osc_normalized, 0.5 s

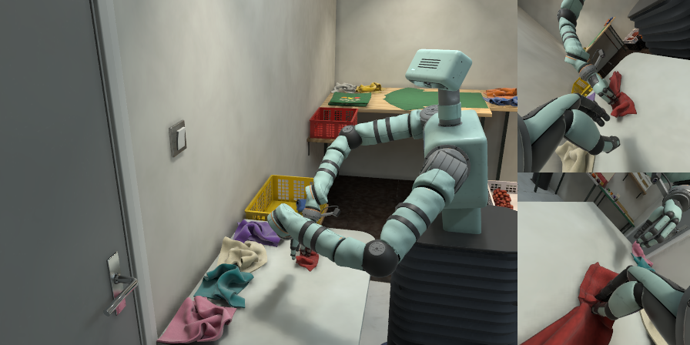R 456 95 125, 1 3 -100, 18 98 3, 2, tips 11 28 105, 16 43 106, 4 43 106. L 468 247 213, 1 -10 -100, -9 99 -10, 29, tips 13 -19 105, 18 -60 105, 3 -60 105. Base. Camera 153 1553 997, 29 -89 -36, -96 -29 -3

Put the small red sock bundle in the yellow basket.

[-0.002, -0.012, 0.270, 0.000, 0.000, 0.000, 1.00, 0.000, 0.000, 0.000, 0.000, 0.000, 0.000, 0.000, 0.000, 0.000, 0.000, 0.000, 0.000, 0.000, 0.000, 0.000, 0.29, 0.000, 0.000, 0.000, 0.000, 0.000, 0.000, 0.000, 0.000, 0.000, 0.000, 0.000, 0.000]
